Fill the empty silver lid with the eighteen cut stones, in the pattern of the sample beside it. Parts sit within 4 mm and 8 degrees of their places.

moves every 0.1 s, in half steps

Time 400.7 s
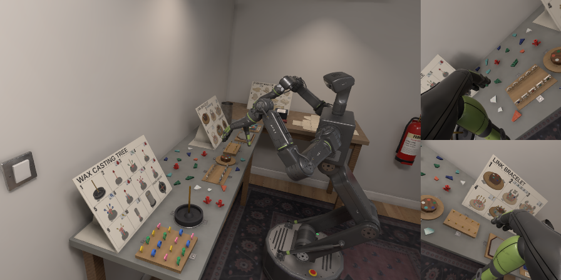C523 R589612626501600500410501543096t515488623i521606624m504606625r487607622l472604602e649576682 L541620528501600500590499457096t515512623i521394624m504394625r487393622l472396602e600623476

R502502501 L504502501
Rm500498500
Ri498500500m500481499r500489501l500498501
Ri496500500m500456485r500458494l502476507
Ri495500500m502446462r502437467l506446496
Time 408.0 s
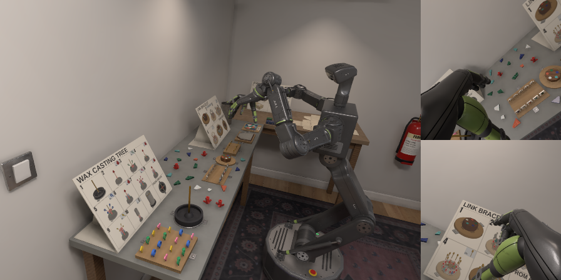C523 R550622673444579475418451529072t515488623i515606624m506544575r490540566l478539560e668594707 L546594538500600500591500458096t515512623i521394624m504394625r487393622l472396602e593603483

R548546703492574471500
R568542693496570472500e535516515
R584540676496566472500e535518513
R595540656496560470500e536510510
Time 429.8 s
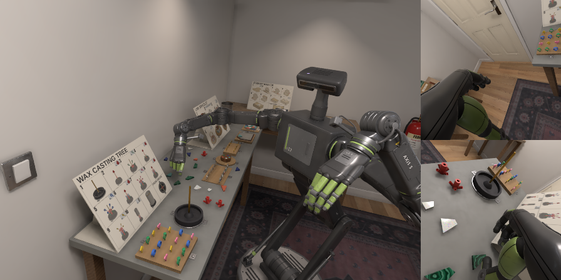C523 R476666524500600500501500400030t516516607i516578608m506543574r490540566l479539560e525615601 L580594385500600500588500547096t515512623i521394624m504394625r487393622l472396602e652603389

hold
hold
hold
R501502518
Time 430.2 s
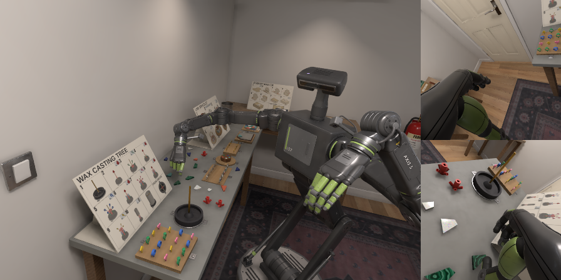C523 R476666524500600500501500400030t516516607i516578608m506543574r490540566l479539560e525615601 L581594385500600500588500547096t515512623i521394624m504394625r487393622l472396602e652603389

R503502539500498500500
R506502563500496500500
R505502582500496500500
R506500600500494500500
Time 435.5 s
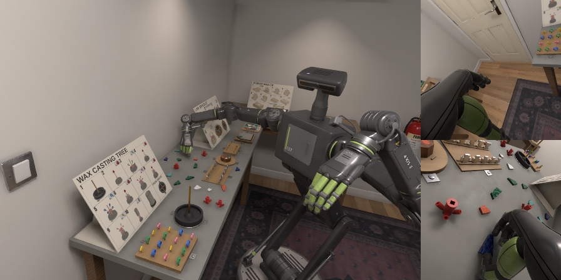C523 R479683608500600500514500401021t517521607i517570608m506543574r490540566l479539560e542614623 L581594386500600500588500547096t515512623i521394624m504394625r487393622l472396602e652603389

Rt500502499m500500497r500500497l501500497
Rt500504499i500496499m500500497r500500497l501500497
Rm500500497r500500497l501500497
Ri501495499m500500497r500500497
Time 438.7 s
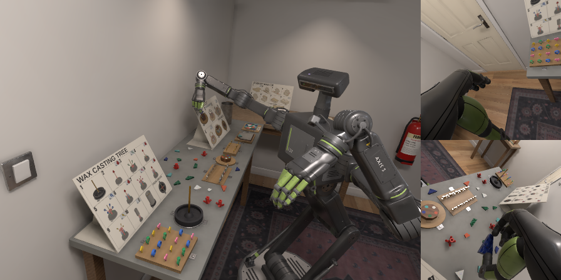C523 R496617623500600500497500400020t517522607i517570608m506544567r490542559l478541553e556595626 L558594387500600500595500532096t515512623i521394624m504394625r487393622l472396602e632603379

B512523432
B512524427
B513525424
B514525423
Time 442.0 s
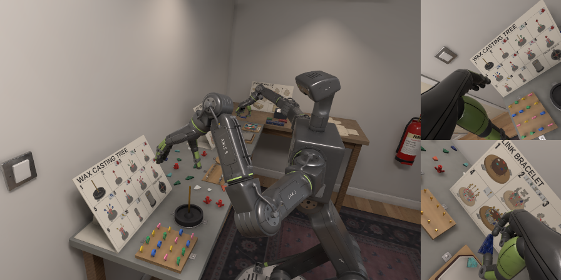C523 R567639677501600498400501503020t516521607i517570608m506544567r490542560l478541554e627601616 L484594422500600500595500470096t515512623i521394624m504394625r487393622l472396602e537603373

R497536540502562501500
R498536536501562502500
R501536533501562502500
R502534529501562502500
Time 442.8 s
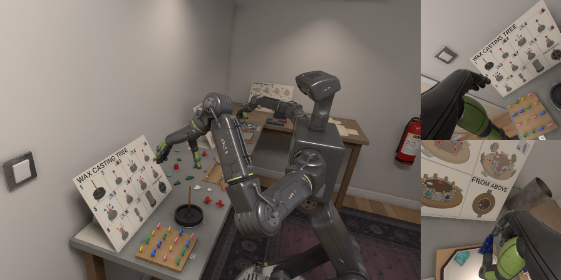C523 R568655692499600499444501583020t516521607i517570608m506544567r490542560l478541554e632604616 L484594422500600500595500470096t515512623i521394624m504394625r487393622l472396602e537603373

R514536513500562500500e486496502 Le495498504
R516536512502562499500e482500503
R522540510502562499500e476504503
R521542507500556500500
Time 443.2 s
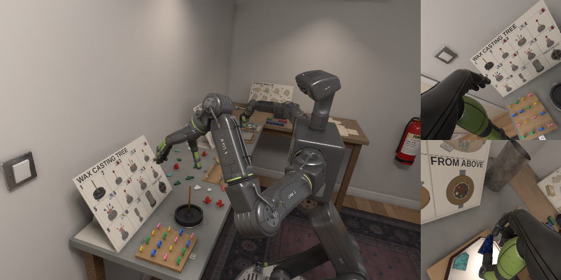C523 R571663695499600500487500599020t516521607i517570608m506544567r490542560l478541554e628604616 L484594422500600500595500470096t515512623i521394624m504394625r487393622l472396602e537603373

R520548505499548498500
R513548502499532498500
R508542500500516500500
R503524497500506500500
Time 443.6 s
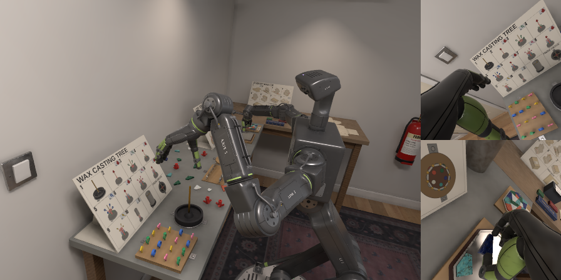C523 R574673696500600500513500599020t516521607i517570608m506544567r490542560l478541554e622607616 L484594422500600500595500470096t515512623i521394624m504394625r487393622l472396602e537603373

R501506498
hold
hold
hold
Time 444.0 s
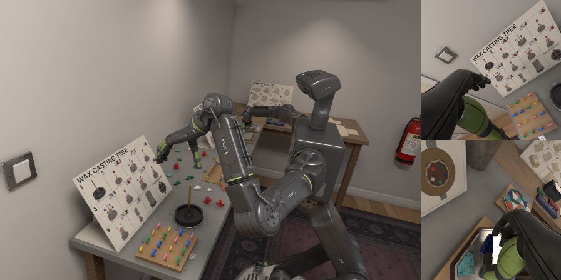C523 R574674696500600500513500599020t516521607i517570608m506544567r490542560l478541554e622608616 L484594422500600500595500470096t515512623i521394624m504394625r487393622l472396602e537603373

R498502499
R494506500
R492506500
R494506500
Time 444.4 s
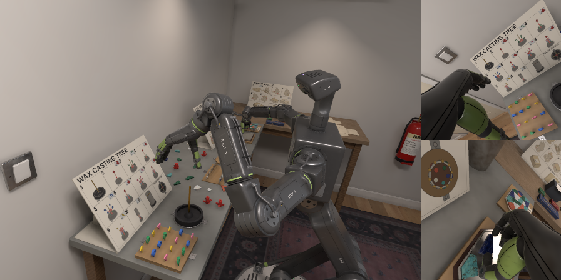C523 R573675696500600499513500599020t516521607i517570608m506544567r490542560l478541554e620608616 L484594422500600500595500470096t515512623i521394624m504394625r487393622l472396602e537603373

R498506499
R502508499
R502508499500502500500
R501508498
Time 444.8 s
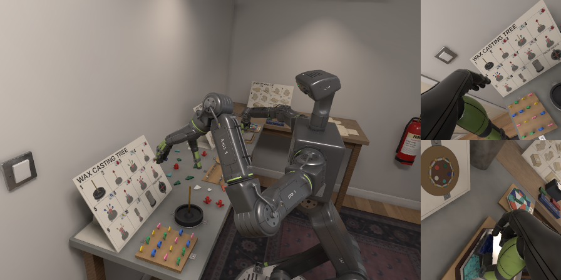C523 R572677696500600499514501599020t516521607i517570608m506544567r490542560l478541554e618609616 L484594422500600500595500470096t515512623i521394624m504394625r487393622l472396602e537603373

R499504496
R496502495
R496500493
R496500493
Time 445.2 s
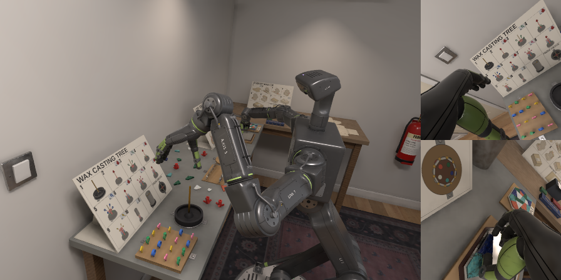C523 R572677695500600499514501599020t516521607i517570608m506544567r490542560l478541554e618609616 L484594422500600500595500470096t515512623i521394624m504394625r487393622l472396602e537603373

R498500494
hold
hold
R504500499
R504500501i501496498
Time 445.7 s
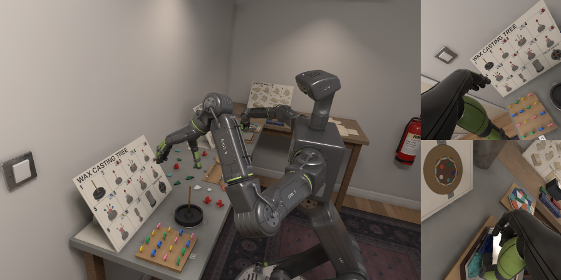C523 R571677695500600499514501599020t516521607i517570608m506544567r490542560l478541554e619609616 L484594422500600500595500470096t515512623i521394624m504394625r487393622l472396602e537603373

R504500501t500501500i500499500
Rt500499500i500501500
Rt500496500i500503500
Rt499495500i500505500
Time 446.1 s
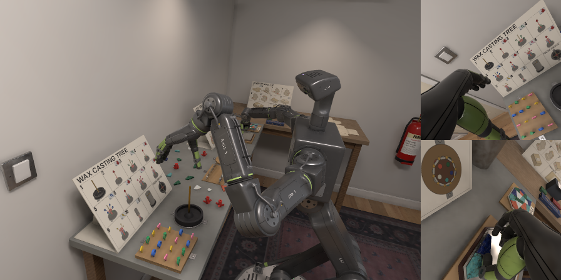C523 R572677695500600499514501599022t516520607i517571608m506544567r490542560l478541554e619609616 L484594422500600500595500470096t515512623i521394624m504394625r487393622l472396602e537603373

Rt500498500i499504500m500500503r500500502l500500502
Rt500500499m500500505
Rm500500506
Ri500500499r500500502l500500502
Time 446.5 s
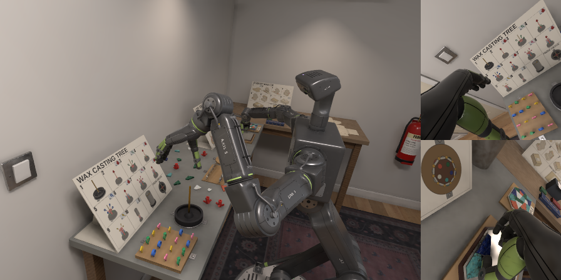C523 R572677695500600499514501599026t516518607i516575608m506544571r490542562l478541555e619609616 L484594422500600500595500470096t515512623i521394624m504394625r487393622l472396602e537603373

Rt500501500
Rm500500501r500500502
Rr500500502l500500501
Rm500500501
R501498496t500502500r500499502l501498502
R499484488502498499500t501505499i501495499m500500499r500499500
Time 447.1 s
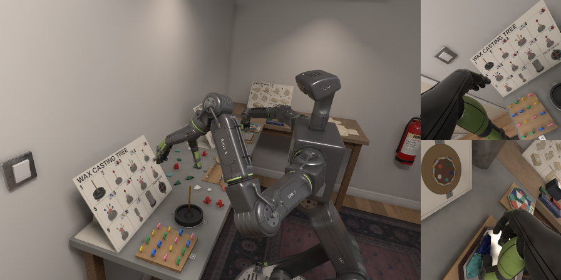C523 R572677695500600499514501599025t516519607i516575607m506544574r490541565l478540558e619609616 L484594422500600500595500470096t515512623i521394624m504394625r487393622l472396602e537603373

R495470476502496499500t500503500i500497500m500499500r500499501
R486468450500494500500t501507498i501493498m500500499r500500499l500500499
R477476419500490500500t500499500i500500501m500500501r500500501l500500501
R470488396500488500500t501503499i501495499m500500499r500500499l500500499
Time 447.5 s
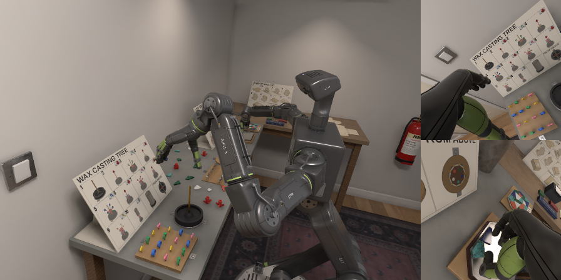C523 R569671685501600500509500600016t517525605i517569606m506544574r490541565l479539559e628606616 L484594422500600500595500470096t515512623i521394624m504394625r487393622l472396602e537603373

R465494385498488501500t500497501i500503501m500500501r500500501l500500501
R464500381498488501500
R463502379500486500500i499504501
R459502379498486499500
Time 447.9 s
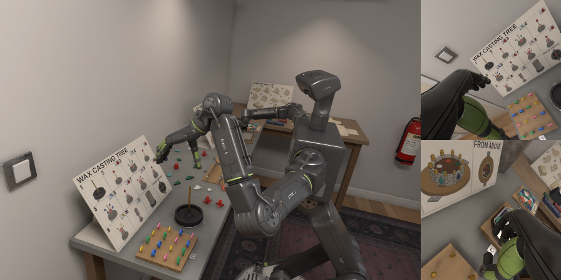C523 R561670659500600501499499600020t517522606i517572607m506543574r490541566l478539560e634605616 L484594422500600500595500470096t515512623i521394624m504394625r487393622l472396602e537603373

R455502382498488499500
R448504386498488501500
R441504388498486501500
R430502395499486498500
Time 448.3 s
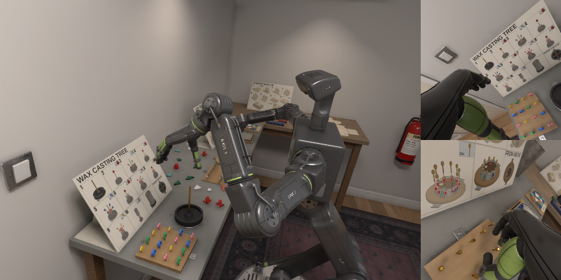C523 R549670634500600500490500599021t517522606i517572607m506543574r490541566l478539560e627607616 L484594422500600500595500470096t515512623i521394624m504394625r487393622l472396602e537603374

R422502404499486498500e411488501
R414502412498486501500e402482493 Le499496504
R407498423498488501500e400492485
R400502429498488501500e395500476
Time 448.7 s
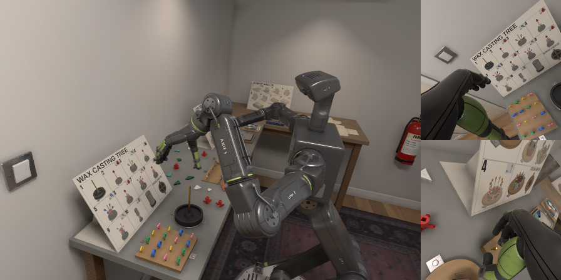C523 R530670614501600500480500598021t517522606i517572607m506543574r490541566l478539560e606606615 L484594422500600500595500470096t515512623i521394624m504394625r487393622l472396602e537603373

R394502437500486500500e395500468
R391502446500486500500e397500459
R387500455500488500500
R386500460501488502500
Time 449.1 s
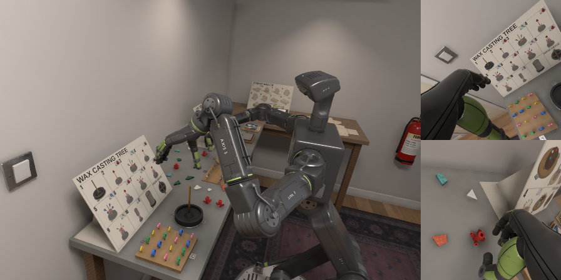C523 R505670602501600500470500595021t517522606i517572607m506543574r490541566l478539560e583606606 L484594422500600500595500470096t515512623i521394624m504394625r487393622l472396602e537603373

R387502462501486502500
R385504462501486502500
R388510464501486502500e415508414
R402524470501488502500e426512411
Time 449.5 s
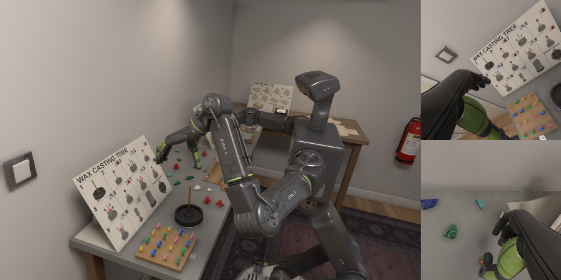C523 R480671594502600500461501592021t517522606i517572607m506543574r490541566l478539560e563609589 L484594422500600500595500470096t515512623i521394624m504394625r487393622l472396602e537603373

R422538477501490502500
R455544488501494502500
R483540499501496504500
R499526504
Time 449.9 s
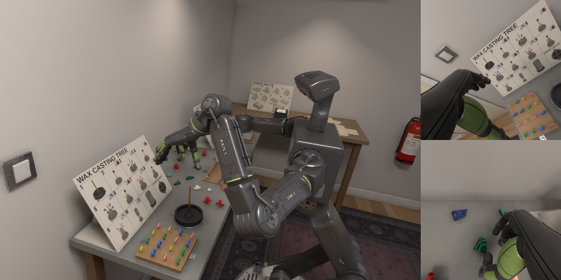C523 R468680590501600500456501590021t517522606i517572607m506543574r490541566l478539560e554615575 L484594422500600500595500470096t515512623i521394624m504394625r487393622l472396602e537603373

R503510503
hold
hold
hold
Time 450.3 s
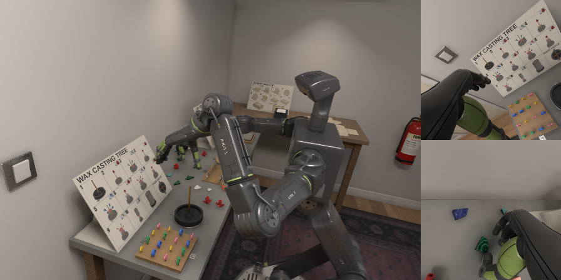C523 R468681590500600500456500590021t517522606i517572607m506543574r490541566l478539560e554615575 L484594422500600500595500470096t515512623i521394624m504394625r487393622l472396602e537603373

hold
R505502503
R506502505
hold
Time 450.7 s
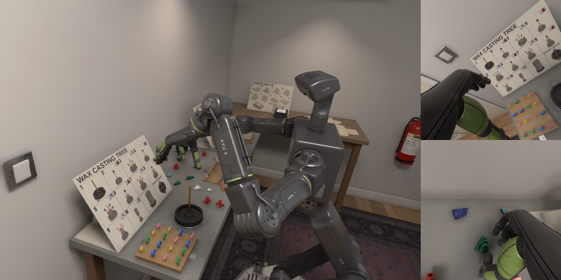C523 R468681590500600500455500590021t517522606i517572607m506543574r490541566l478539560e555615576 L484594422500600500595500470096t515512623i521394624m504394625r487393622l472396602e537603373

hold
hold
R502504499
R499506498
R496508495
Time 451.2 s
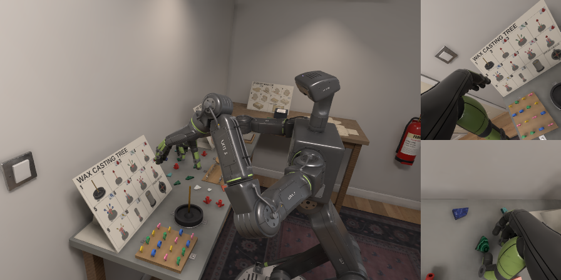C523 R468681590500600500456500590021t517522606i517572607m506543574r490541566l478539560e554616575 L484594422500600500595500470096t515512623i521394624m504394625r487393622l472396602e537603373

R497510497
R499512498
R502512501
R504512501
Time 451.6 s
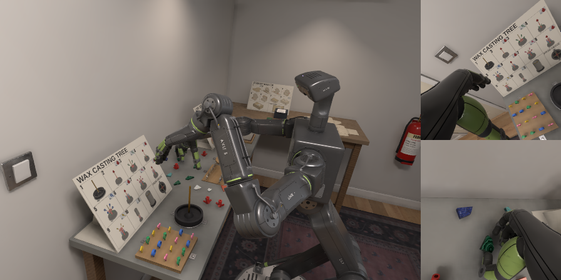C523 R467684589500600500455500590021t517522606i517572607m506543574r490541566l478539560e553617573 L484594422500600500595500470096t515512623i521394624m504394625r487393622l472396602e537603373

R502512501
R502512501
R502510501
R502510501
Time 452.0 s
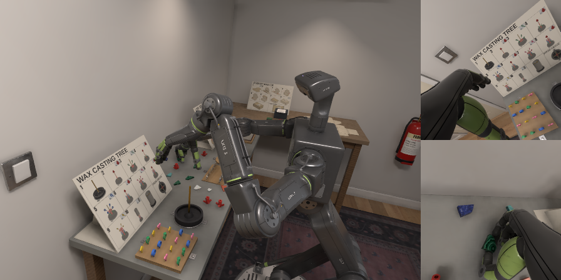C523 R467686590500600500456500590021t517522606i517572607m506543574r490541566l478539560e553619572 L484594422500600500595500470096t515512623i521394624m504394625r487393622l472396602e537603373

R504500499
hold
hold
hold
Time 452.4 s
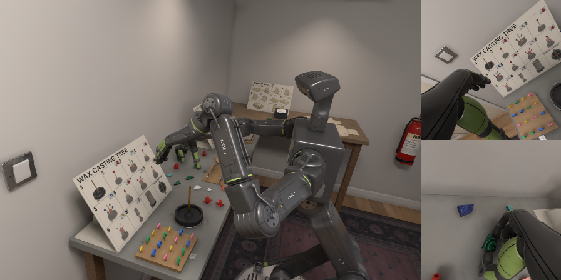C523 R467686589500600500456500590021t517522606i517572607m506543574r490541566l478539560e553618572 L484594422500600500595500470096t515512623i521394624m504394625r487393622l472396602e537603373

hold
hold
R503496503
R501494504498500501500t501505500i501495500
R501494504
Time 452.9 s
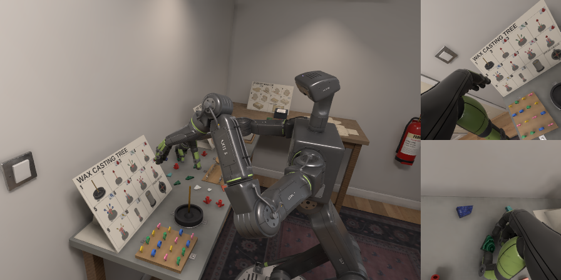C523 R467685590500600500455500590017t517524606i517570607m506543574r490541566l478539560e553618573 L484594422500600500595500470096t515512623i521394624m504394625r487393622l472396602e537603373

R502498501i500495500
Rt500502500i500495500
hold
Rt500502500i501495500
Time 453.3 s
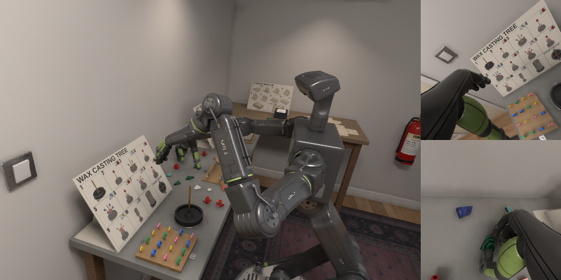C523 R467684590500600499456501590012t517527606i517565608m506543574r490541566l478539560e553618573 L484594422500600500595500470096t515512623i521394624m504394625r487393622l472396602e537603373

Rt499499500i500499500
Rt500501499i501497499m500500498r500500498l501500498
Rm500500497r500500497
Rt500504499i500496499m500500497l501500497
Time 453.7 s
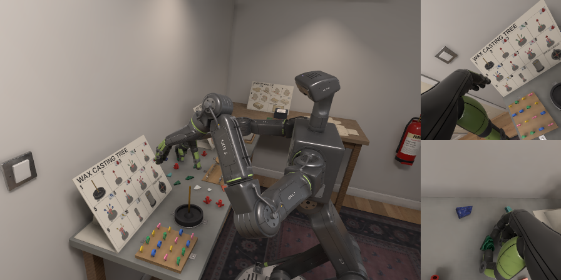C523 R467684590500600499456501590012t518527607i518564608m506544572r490541564l479539558e553618573 L484594422500600500595500470096t515512623i521394624m504394625r487393622l472396602e537603373

Rm500500497r500500497
Rm500500497r500500497l500500497
Ri501496498m500500497r500500497
R502500501t500504498i501495498m500500497r500500497l500501498
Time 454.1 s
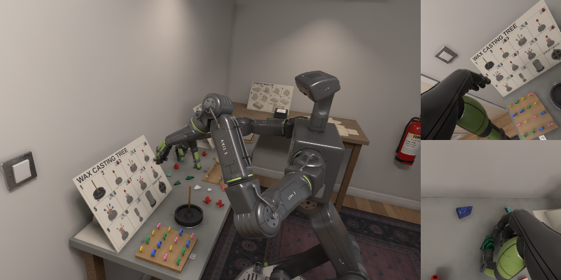C523 R467684590500600499455500590011t517527607i518564608m506544568r490540561l479539555e553618573 L484594422500600500595500470096t515512623i521394624m504394625r487393622l472396602e537603373

R504484501500498500500t501507497i502492497m500500497r500501498
R506460498500494500500t501508496i502491496m500500497r500501498l500501498
R515436485500486500500t501509496i502490495r500501498
R525424466500476500500t500508497i501490496m500501498r499501498l500501498
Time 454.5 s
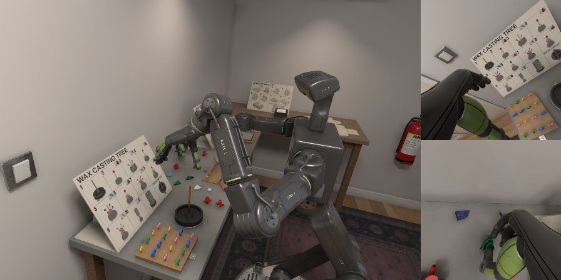C523 R469674587500600500448500586011t518528607i518564608m506544565r490542558l479540553e556613579 L484594422500600500595500470096t515512623i521394624m504394625r487393622l472396602e537603373

R543436440500468500500i501491496m500501498r499501498e538454560
R559458416500466500500e538460553
R570482403500464500500t501507497r500501499l500501499 Le493496506
R572498396499462498500i501492496
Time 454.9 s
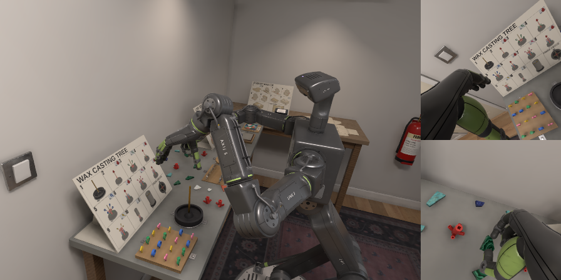C523 R482666568500600500428499569012t518528607i517564609m506545563r490543556l478542551e564605591 L484594422500600500595500470096t515512623i521394624m504394625r487393622l472396602e537603373

R571500394499462498500t500506497i501493497
R573506394499464498500
R574504395498464499500t500505497
R572504396498462499500
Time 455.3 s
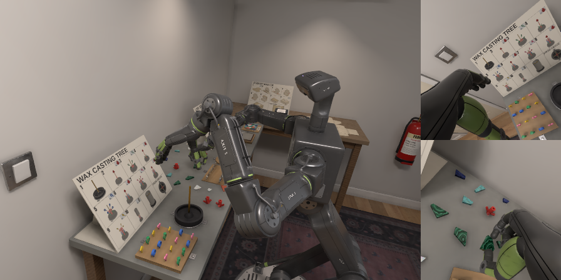C523 R497666545500600500411500547011t517528607i517564609m506545563r490543556l478542551e567605594 L484594422500600500595500470096t515512623i521394624m504394625r487393622l472396602e537603373

R566502404499466498500
R559502414499470498500e485494485
R544504437500476500500e488490489
R531504458500484500500
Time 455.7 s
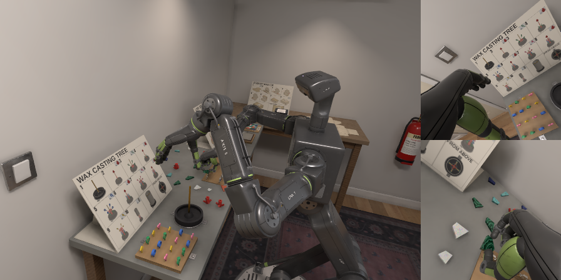C523 R508666529500600500404500527011t517528607i517564609m506545563r490543556l478542551e565605591 L484594422500600500595500470096t515512623i521394624m504394625r487393622l472396602e537603373

R517502479
hold
R502502501
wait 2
B500497500
